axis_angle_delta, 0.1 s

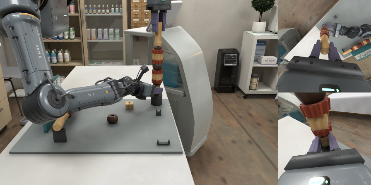R 476 34 80, 68 67 -31, 71 -71 0, 29. L 475 34 351, 0 0 -100, -78 -62 0, 29. Camera 384 -1022 476, 1 93 -36, 100 -1 0

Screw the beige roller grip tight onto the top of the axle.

right position: 0.0 0.0 0.0; rotation: -0.01 -0.01 1.00 0.1; gripper: 0.0
left position: 0.0 0.0 0.0; rotation: 0.02 -0.01 -1.00 26.5; gripper: 0.0
